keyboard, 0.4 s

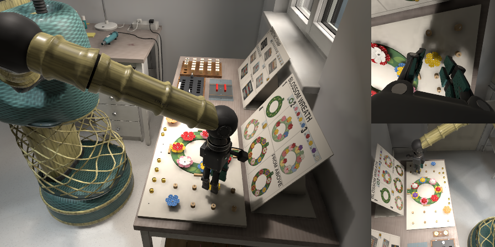R 93 632 524, 0 100 1, -53 1 -85, 46. Camera 694, 0 61 79, 100 0 0

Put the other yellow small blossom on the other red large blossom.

> f12
